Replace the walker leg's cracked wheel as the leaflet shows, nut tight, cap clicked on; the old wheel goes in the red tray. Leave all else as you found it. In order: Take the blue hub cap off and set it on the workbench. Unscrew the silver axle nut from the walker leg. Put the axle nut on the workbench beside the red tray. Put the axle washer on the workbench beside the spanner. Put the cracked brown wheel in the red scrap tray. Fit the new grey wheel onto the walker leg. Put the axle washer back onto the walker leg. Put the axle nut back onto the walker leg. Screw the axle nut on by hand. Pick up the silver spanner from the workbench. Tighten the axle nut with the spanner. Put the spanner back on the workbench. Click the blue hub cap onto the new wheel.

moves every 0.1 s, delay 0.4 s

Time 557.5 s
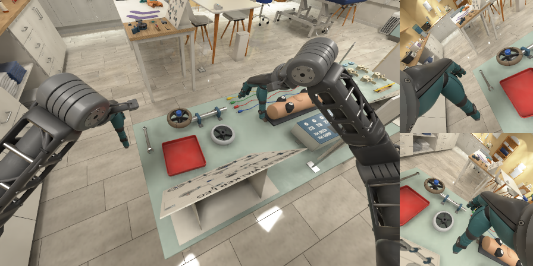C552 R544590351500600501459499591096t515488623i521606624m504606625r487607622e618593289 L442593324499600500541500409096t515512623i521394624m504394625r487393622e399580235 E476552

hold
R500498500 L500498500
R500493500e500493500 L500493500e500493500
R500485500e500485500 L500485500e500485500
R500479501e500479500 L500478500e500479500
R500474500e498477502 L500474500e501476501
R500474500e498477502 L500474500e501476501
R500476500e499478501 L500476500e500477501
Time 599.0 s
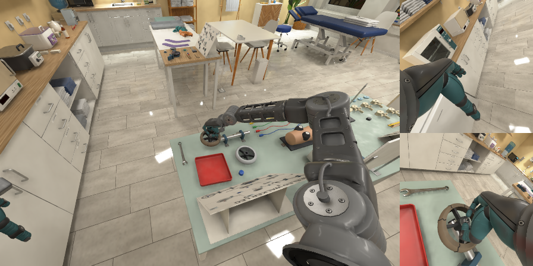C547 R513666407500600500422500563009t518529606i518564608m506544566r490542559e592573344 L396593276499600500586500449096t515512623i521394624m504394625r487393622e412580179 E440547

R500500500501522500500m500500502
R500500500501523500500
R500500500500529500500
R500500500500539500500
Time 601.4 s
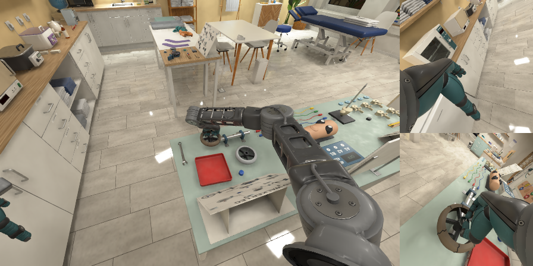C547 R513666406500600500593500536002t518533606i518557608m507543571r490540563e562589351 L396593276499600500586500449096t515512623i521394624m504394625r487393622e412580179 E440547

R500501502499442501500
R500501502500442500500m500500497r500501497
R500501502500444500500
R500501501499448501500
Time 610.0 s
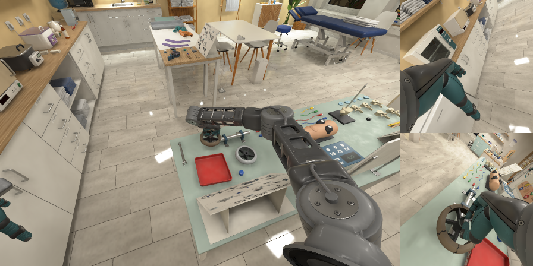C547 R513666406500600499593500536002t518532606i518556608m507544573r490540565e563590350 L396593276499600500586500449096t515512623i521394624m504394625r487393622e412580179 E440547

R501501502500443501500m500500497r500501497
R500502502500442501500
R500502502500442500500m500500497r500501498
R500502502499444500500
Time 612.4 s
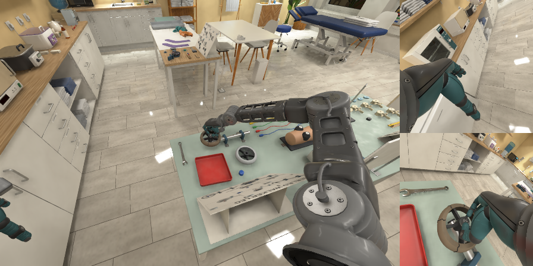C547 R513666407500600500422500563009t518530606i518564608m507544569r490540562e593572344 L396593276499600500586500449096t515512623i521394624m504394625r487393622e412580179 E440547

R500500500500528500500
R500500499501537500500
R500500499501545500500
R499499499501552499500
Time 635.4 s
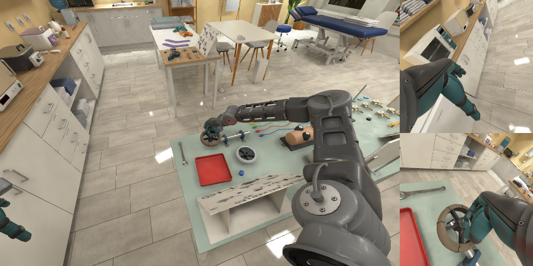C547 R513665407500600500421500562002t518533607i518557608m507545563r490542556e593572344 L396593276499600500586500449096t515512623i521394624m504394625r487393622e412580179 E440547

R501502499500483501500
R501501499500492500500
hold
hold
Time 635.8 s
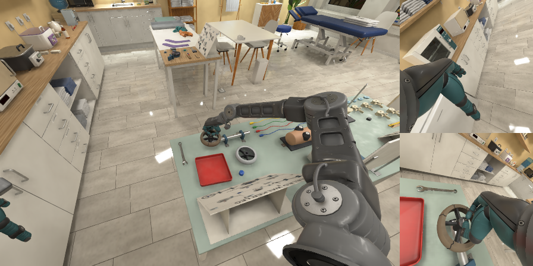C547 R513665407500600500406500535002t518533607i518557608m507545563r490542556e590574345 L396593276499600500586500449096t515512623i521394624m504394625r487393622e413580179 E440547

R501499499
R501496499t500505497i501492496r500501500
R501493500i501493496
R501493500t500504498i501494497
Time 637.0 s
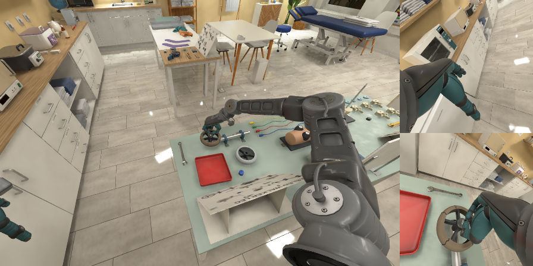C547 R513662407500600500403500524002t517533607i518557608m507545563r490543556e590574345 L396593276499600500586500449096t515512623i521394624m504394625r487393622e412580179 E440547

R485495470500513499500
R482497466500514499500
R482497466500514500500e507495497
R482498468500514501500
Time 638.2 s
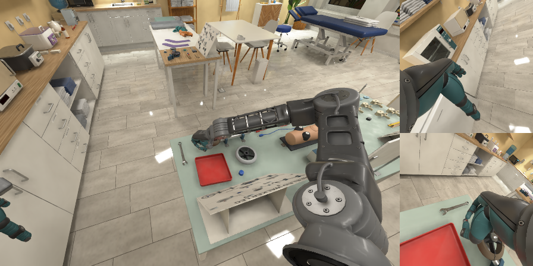C547 R495659373500600499426500567002t517533607i518557608m507545564r490542557e593570343 L396593276499600500586500449096t515512623i521394624m504394625r487393622e412580179 E440547

R486540474500511500500
R491537482500508500500
R495532490
R499528497500501500500
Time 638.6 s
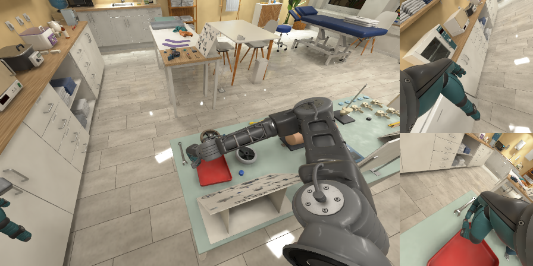C547 R487671358500600500442500581002t517533607i518557608m507545564r490542557e584583347 L396593276499600500586500449096t515512623i521394624m504394625r487393622e412580179 E440547

R500525499
R500515500
hold
hold
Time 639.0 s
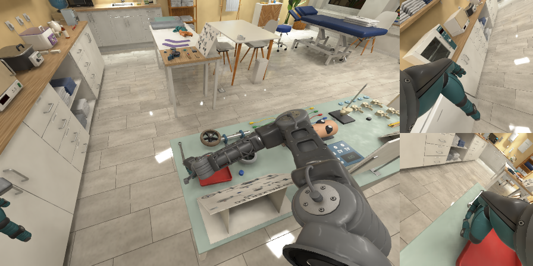C547 R484685353500600500448500585002t517533607i518557608m507545564r490542557e577593347 L396593276499600500586500449096t515512623i521394624m504394625r487393622e412580179 E440547

hold
R500500500
R500502500
R500505500
R500506500
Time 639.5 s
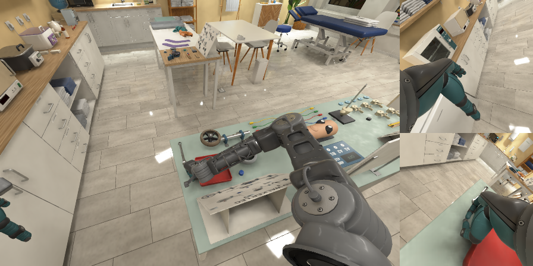C547 R484689353500600500448500585002t518533607i518557608m507545564r490542557e576595347 L396593276499600500586500449096t515512623i521394624m504394625r487393622e412580179 E440547

R500500500
hold
hold
hold
R500500499
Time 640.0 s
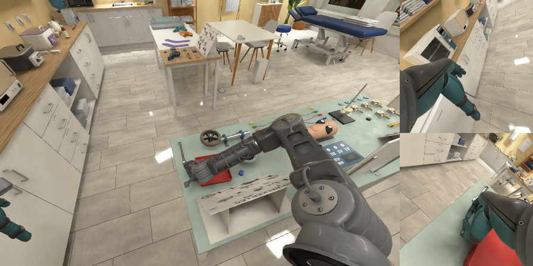C547 R484690353500600500448500585002t517533607i518556608m507545564r490542557e575596346 L396593276499600500586500449096t515512623i521394624m504394625r487393622e412580179 E440547

hold
Ri501496498
Rt500501499i500498499
Rt500499500i500501500
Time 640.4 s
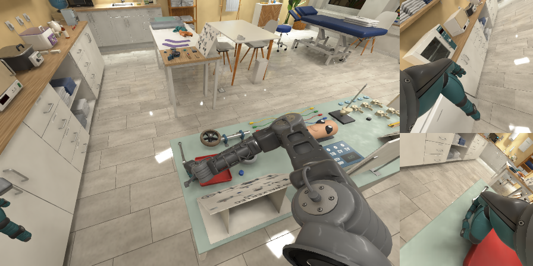C547 R484690353500600500448500585002t517533607i518556608m507545564r490542557e575596346 L396593276499600500586500449096t515512623i521394624m504394625r487393622e412580179 E440547

Rt500497501i500503500
Rt500495501i499505500
Rt500494501i499509500m500499503r500499503
Rt500497499m500500506r500499505
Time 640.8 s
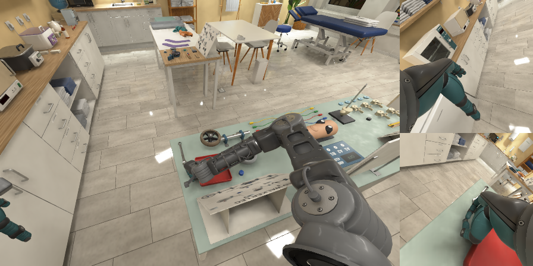C547 R484690353500600500448500585002t517533607i518557608m507545564r490542557e575596346 L396593276499600500586500449096t515512623i521394624m504394625r487393622e412580179 E440547

Rm500500506r500498506
Rm499500506r500499505
R500498500r500499504
R500496500m500499503
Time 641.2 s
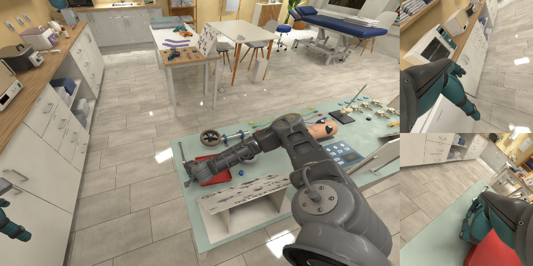C547 R484690353500600500448500585012t517527608i518564608m507544566r490542558e575596346 L396593276499600500586500449096t515512623i521394624m504394625r487393622e412580179 E440547

R500489500
R500480501t500499500i500501500m500500501r500500501
R502472504500501500500
R504468508500503500500t500498500i500502500
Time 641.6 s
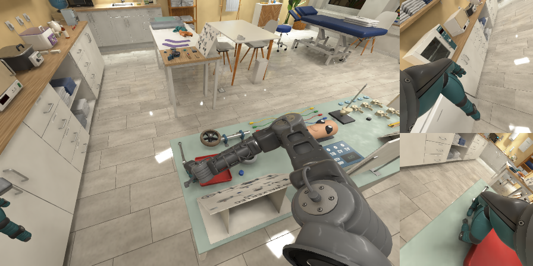C547 R484689353500600500448500585013t517527607i517567608m506544573r490540565e576595347 L396593276499600500586500449096t515512623i521394624m504394625r487393622e412580179 E440547

R508462515500506500500t499496500i499504500
R512457521500508500500t499498500i499502500
R515457527500509499500t499495500i499506499
R516462530500510499500
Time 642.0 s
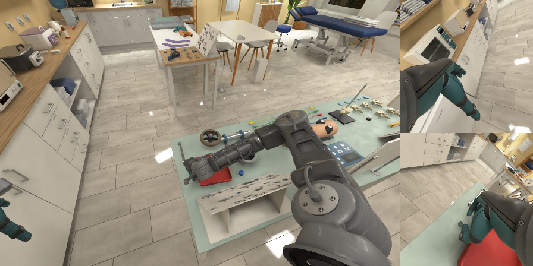C547 R485680354500600500449500586014t517526607i517567608m506544574r490540566e579590347 L396593276499600500586500449096t515512623i521394624m504394625r487393622e412580179 E440547

R519471534500512500500
R522481539500516500500i500501500
R524490544500518500500
R525497547500518500500
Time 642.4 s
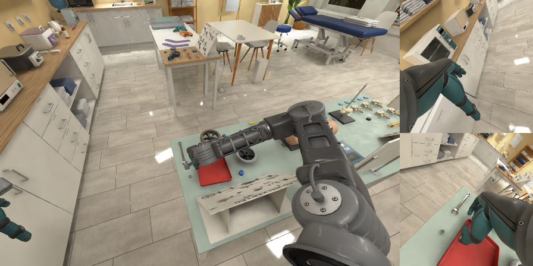C547 R490663364500600500459500591022t516521607i517573608m506544574r490540566e586579346 L396593276499600500586500449096t515512623i521394624m504394625r487393622e412580179 E440547

R527501549500518500500
R527505548500518499500
R525509545501518499500
R523514541501517500500
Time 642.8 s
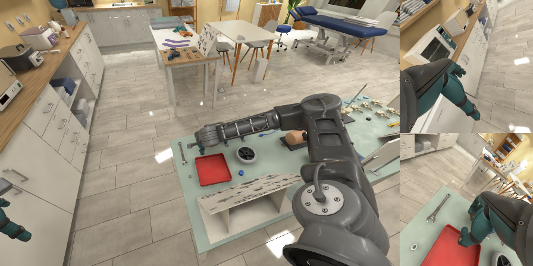C547 R499656381500600500481500598024t516520607i516575607m506544574r490540566e589574345 L396593276499600500586500449096t515512623i521394624m504394625r487393622e412580179 E440547

R517519529500512500500
R508523515
R502522504
R500517500501500500500
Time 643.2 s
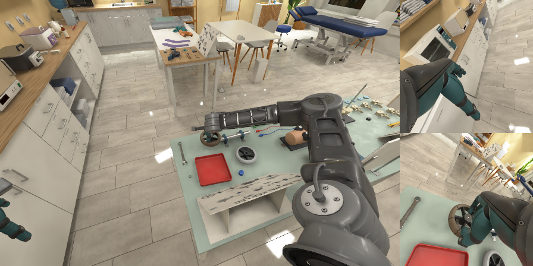C547 R510658400500600500507500600024t516520607i516575607m506544574r490540566e588576346 L396593276499600500586500449096t515512623i521394624m504394625r487393622e412580179 E440547

R501510500
hold
hold
hold
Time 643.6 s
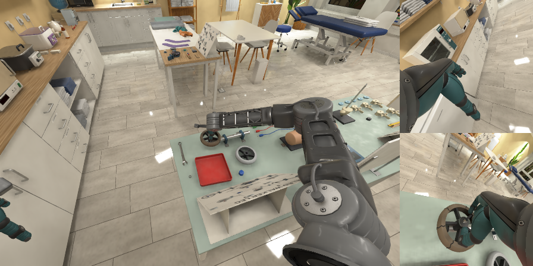C547 R513667406500600499515501599024t516520607i516575607m506544574r490540566e585580347 L396593276499600500586500449096t515512623i521394624m504394625r487393622e412580179 E440547

Rt501506499i501495500
hold
Ri500495500
Rt500502500i500495500
Ri500495500
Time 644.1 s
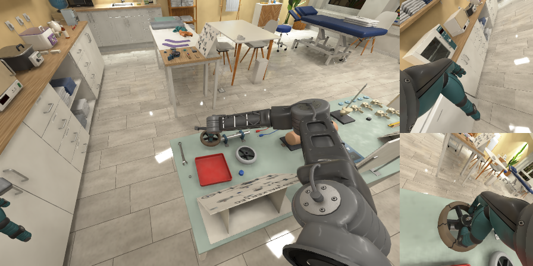C547 R514669406500600500515500599024t516520607i516575607m506544574r490540566e585581347 L396593276499600500586500449096t515512623i521394624m504394625r487393622e412580179 E440547

Rt500501500i501495500
Rt500502500i500495500
Rt500503500i500498500
Rt500501500
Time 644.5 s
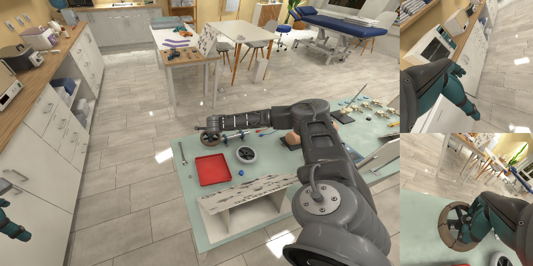C547 R514669406500600500515500599015t517526606i517568607m506544574r490540566e585581347 L396593276499600500586500449096t515512623i521394624m504394625r487393622e412580179 E440547

Rt501503499i501497498m500500497r500500497
Ri501496498
Rt500504499i501495498m500500497r500500497
Rm500500497r500500497
Rm500500497r500500497
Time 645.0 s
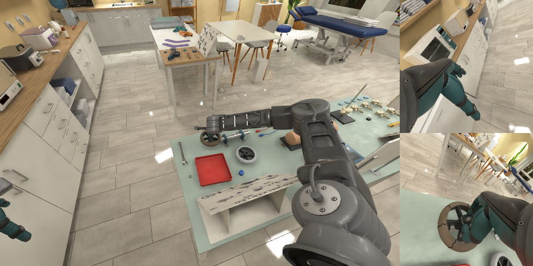C547 R514668406500600500515500599012t517527607i518565608m506544573r490540565e585581347 L396593276499600500586500449096t515512623i521394624m504394625r487393622e412580179 E440547

Rm500500497r500500497
hold
Rm500500497r500501498
R500498500
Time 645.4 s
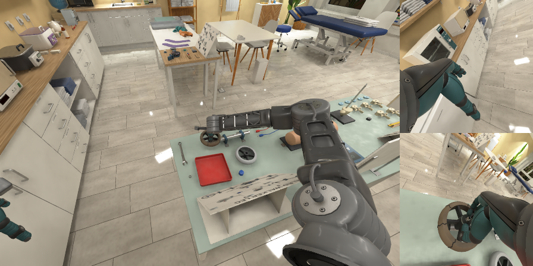C547 R514668406500600500515500599012t517527607i518565608m506544569r490540561e585581347 L396593276499600500586500449096t515512623i521394624m504394625r487393622e412580179 E440547

R499492500
R499484500t500504498m500501499r500501499
R500480500i500495498
R495482501r500501499
R479485504t501504498
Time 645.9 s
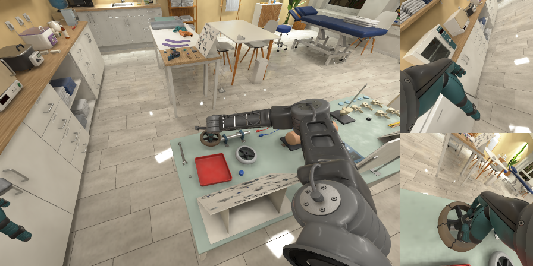C547 R514668406500600500515500599012t517527607i518565608m506544565r490541558e585580347 L396593276499600500586500449096t515512623i521394624m504394625r487393622e412580179 E440547

R462488507
R450494508e463523509
R448503508
R453515508
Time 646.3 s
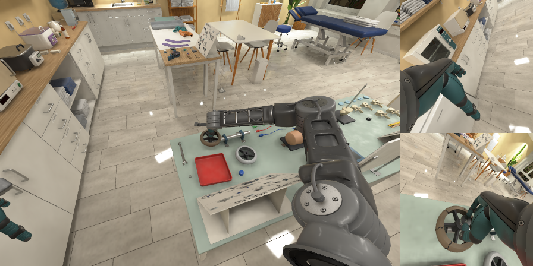C547 R512660407500600500515500599011t517528607i518563607m506545565r490542557e585579347 L396593276499600500586500449096t515512623i521394624m504394625r487393622e412580179 E440547

R462529506
R471542505
R478548504
R486546502
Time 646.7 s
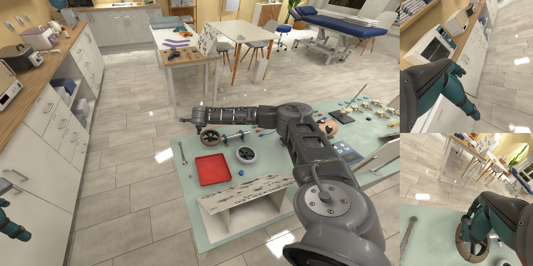C547 R492659410500600500515501599011t518528607i518563607m506545565r490542557e568590350 L396593276499600500586500449096t515512623i521394624m504394625r487393622e412580179 E440547

R493540501
R498534501
R500527500
R501515500
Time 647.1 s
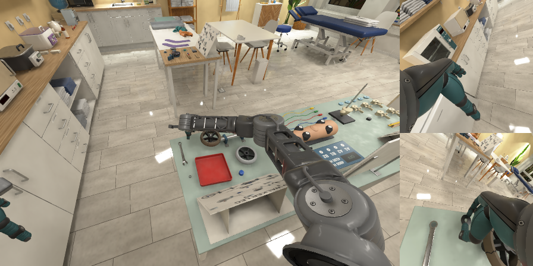C547 R480676412500600499515501599011t518528607i518563607m506545565r490542557e553601347 L396593276499600500586500449096t515512623i521394624m504394625r487393622e412580179 E440547

hold
hold
hold
R500501499t499504497i501496499
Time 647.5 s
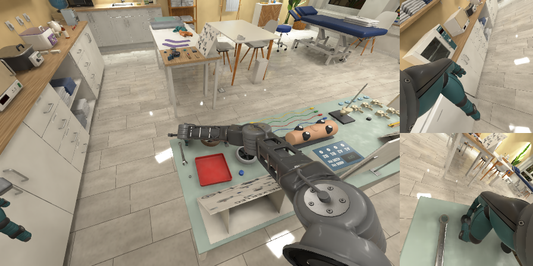C547 R479689412500600500515500599011t518528607i518563607m506545565r490542557e548606345 L396593276499600500586500449096t515512623i521394624m504394625r487393622e412580179 E440547

R500503500
R500505500
R500500500
hold
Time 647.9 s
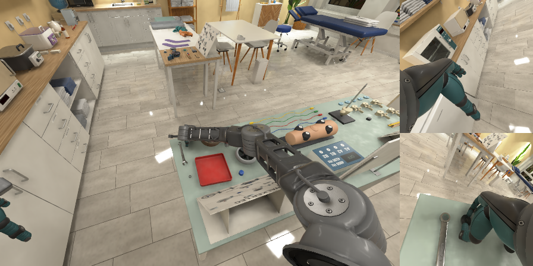C547 R479690412500600500515500599010t518528607i518563607m506545565r490542557e549606345 L396593276499600500586500449096t515512623i521394624m504394625r487393622e412580179 E440547

hold
hold
hold
hold
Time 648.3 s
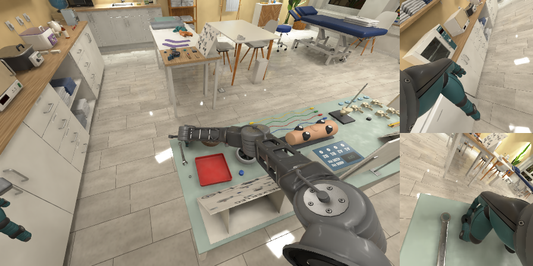C547 R479690412500600500515500599010t517529606i518565608m506545565r490542557e548606345 L396593276499600500586500449096t515512623i521394624m504394625r487393622e412580179 E440547

Rt500502499
Rt500501499i500498499
Rt500499500i500501500
Rt500497500i500503500
Rt500495501i500505500
Rt499490501i499511500m500499504r500499503
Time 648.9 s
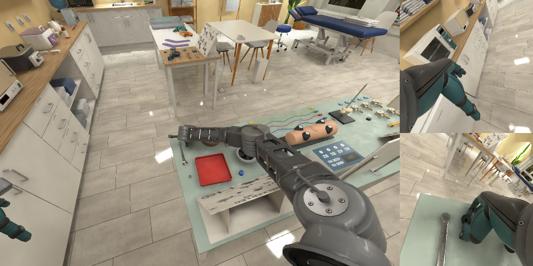C547 R479690412500600500515500599011t517529607i518564608m506545565r490542557e548606345 L396593276499600500586500449096t515512623i521394624m504394625r487393622e412580179 E440547

Rt498491501i498509500m500500506r500499505
Rt499495499m500499507r500498506
Rm500500505r500499505
Rm500500503
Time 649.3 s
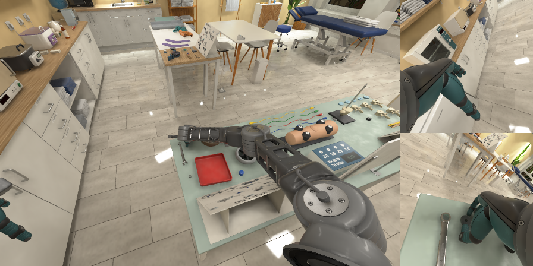C547 R479690412500600500515500599020t517523607i518571608m506544566r490542558e548606345 L396593276499600500586500449096t515512623i521394624m504394625r487393622e412580179 E440547

Rm500500502r500500502
R501498500
R500496500r500500501
R500490500
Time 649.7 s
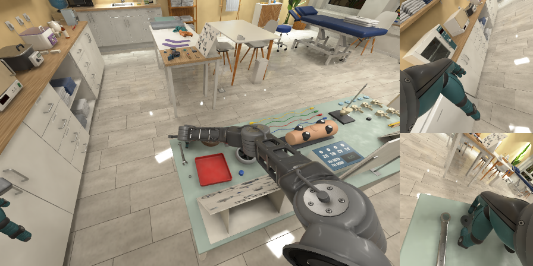C547 R479690412500600500515500599027t516518606i516576608m506544573r490540565e548606345 L396593276499600500586500449096t515512623i521394624m504394625r487393622e412580179 E440547

R500484500
R500480501
R500479500
R500484500
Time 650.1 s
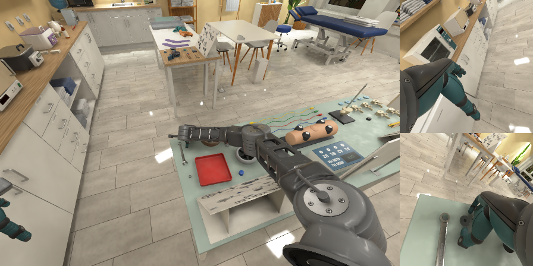C547 R479688412500600500515500599027t516518606i516576608m506543574r490540566e549605345 L396593276499600500586500449096t515512623i521394624m504394625r487393622e412580179 E440547

hold
hold
hold
R500500500i500500501
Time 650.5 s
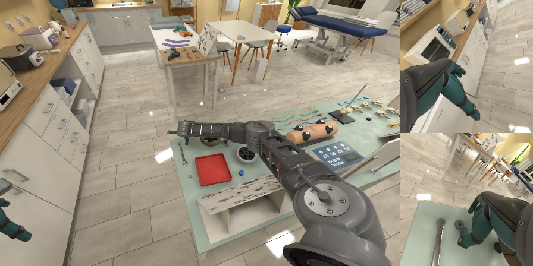C547 R479680412500600500515500599027t516518606i516576608m506543574r490540566e552602347 L396593276499600500586500449096t515512623i521394624m504394625r487393622e412580179 E440547

Rt501497506i500505508m500500508
Rt502488515i502516516m499508528
Rt500478516i505524514m499534545
Rt498477509i505521506m500557539
Rt499484502i504510501m501546521
Rt499492500i504504500m501527503
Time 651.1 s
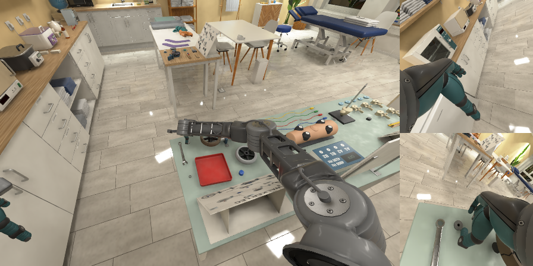C547 R479680412500600500515500599031t517516610i516580614m506543580r490540566e552602347 L396593276499600500586500449096t515512623i521394624m504394625r487393622e412580179 E440547

Rt499496500m501513500
hold
Rm500504500
hold
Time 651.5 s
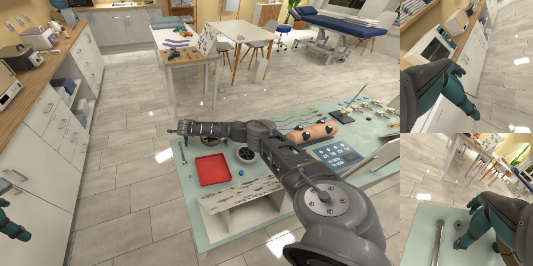C547 R479680412500600500515500599095t516490623i521605624m506597626r490540566e552602347 L396593276499600500586500449096t515512623i521394624m504394625r487393622e412580179 E440547

hold
hold
hold
R507479499500503500500t500510502i500492502m500494500
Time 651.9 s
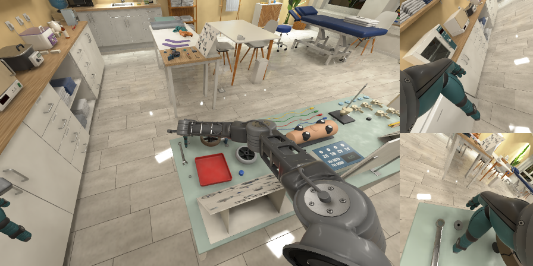C547 R479680412500600500515500599096t515488623i524606624m506607625r490540566e552602347 L396593276499600500586500449096t515512623i521394624m504394625r487393622e412580179 E440547

R513458497500505500500t500517502i500483502m500488500
R517447498500506500500t500516501i500485501m500488500
R518449496500507500500t500511500i500490500m500489500
R524457494500509499500t500511500i500490500m500488500
R531468493500512499500t500507500i500489500m500488500e525478502
R541481491499516500500t500506500i500490500m500488500
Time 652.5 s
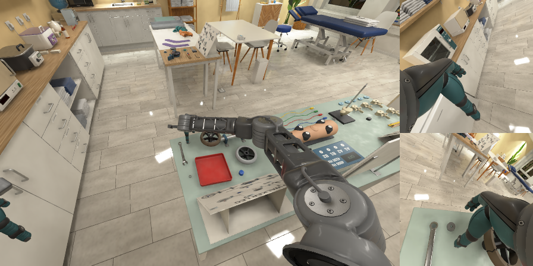C547 R483666411500600500521500598075t515503625i524591626m506596625r490540566e559596349 L396593276499600500586500449096t515512623i521394624m504394625r487393622e412580179 E440547

R548493490499519500500m500495500
R552504488499520499500t500503500m500495500
R548508489500519500500t500503500i500497500m500495500
R531506493500513500500t500504500
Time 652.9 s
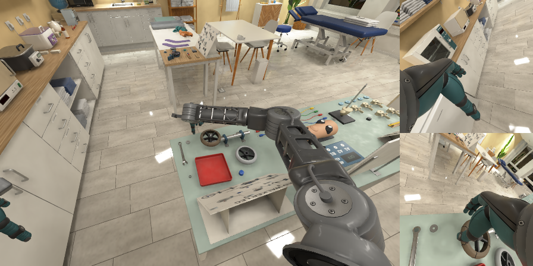C547 R496652408500600501537499593051t515513625i524578626m506581626r490540566e570588350 L396593276499600500586500449096t515512623i521394624m504394625r487393622e412580179 E440547

Rt500501500m500499500
Rt500508499i499496499m500496499r500500499
Rt500502500i500500499m500500499r499500500
Ri500501500r500500501
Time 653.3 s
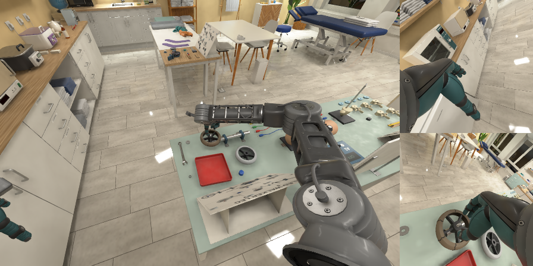C547 R515654404500600501559500581042t515517625i524574626m506575626r490540566e581582348 L396593276500600500586500449096t515512623i521394624m504394625r487393622e412580179 E440547

Rm500502500r500500501
Rt500499500
Rm500500501
R500502501
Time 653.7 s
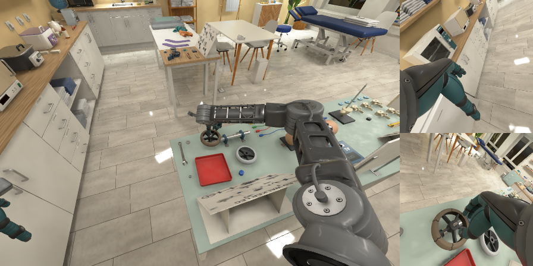C547 R515654404500600500560500580038t515520625i524574625m506574625r490540566e580582348 L396593276499600500586500449096t515512623i521394624m504394625r487393622e412580179 E440547

R496511504500501500500
R492520506
R493522505500501500500
R497519502
R500517501
R500515500
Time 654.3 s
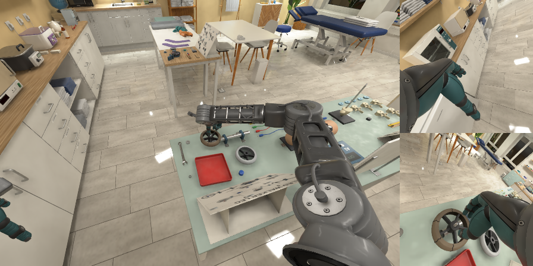C547 R514657405500600500560500580039t515519625i524574626m506574626r490540566e578585348 L396593276499600500586500449096t515512623i521394624m504394625r487393622e412580179 E440547

R500510499
hold
hold
Rt500506500i500495500m500495500
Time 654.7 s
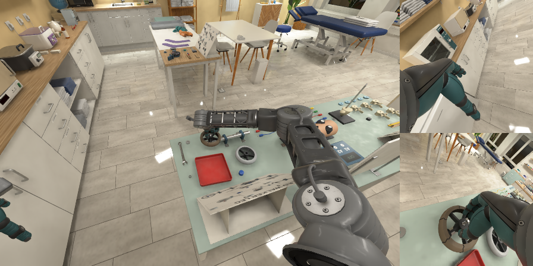C547 R512665407500600500561500579039t515519625i524574626m506574626r490540566e575589348 L396593276499600500586500449096t515512623i521394624m504394625r487393622e412580179 E440547

hold
Rt500505500i500494500m500494500
Rt500505500i500494500m500494500
Rt500504500i500494500m500494500
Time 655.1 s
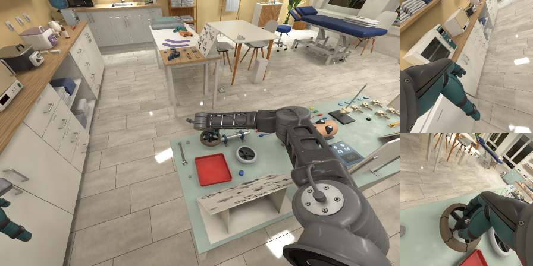C547 R512667406500600500561500579039t515520625i524574626m506574626r490540566e575589348 L396593276499600500586500449096t515512623i521394624m504394625r487393622e412580179 E440547

Rt500500499i500494500m500494500
Rt500499500i500493500m500499500
Rt500502500i499498500m500498499
Rt500511498i499497499m500495498r500500499
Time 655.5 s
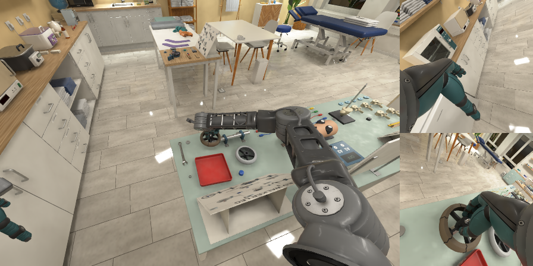C547 R512667406500600500561500579025t515526625i524567626m506567626r490540566e575589348 L396593276499600500586500449096t515512623i521394624m504394625r487393622e412580179 E440547

Rt501518495i498494497m500492496r500500497
Rt501516496i499493497m500492497
Ri499492497m500491497r500500497
Rr500500497
